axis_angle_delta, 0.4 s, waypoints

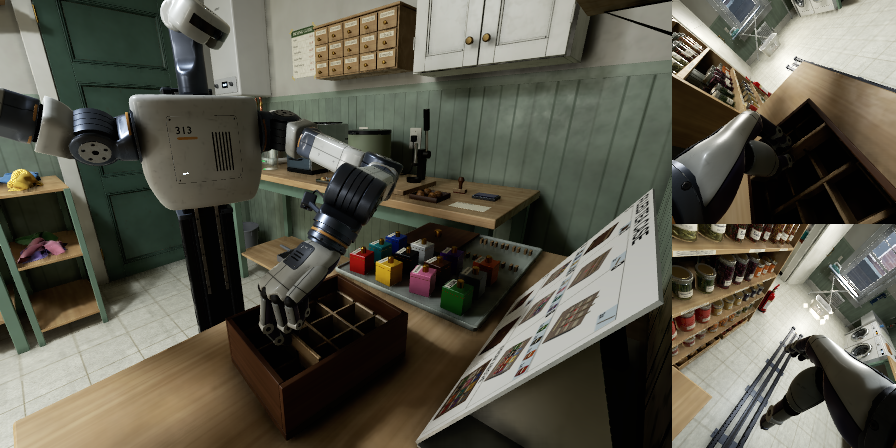R 444 -392 355, 0 0 -100, 42 -91 0, 96, tips 15 -12 123, 21 106 124, 4 106 125, -13 107 122, -28 104 102. L 605 3 82, 3 -5 -100, -8 100 -5, 1, tips 16 -38 125, 25 -55 127, 6 -54 125, -10 -42 58, -22 -41 53. Base. Camera 970 -127 376, -82 48 -32, 51 86 -1

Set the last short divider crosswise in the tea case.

right position: 0.0 0.0 0.0; rotation: 0.12 -0.26 0.96 0.9
left position: 0.0 0.0 -1.0; rotation: -0.44 -0.50 0.74 0.1; gripper: 0.0; thumb: 0.0 -1.0 -0.3; index: -0.1 0.6 -0.2; middle: 0.0 0.4 -0.1; ring: 0.0 0.0 0.0; little: 0.1 0.1 0.1
base: 0.0 0.0 0.0
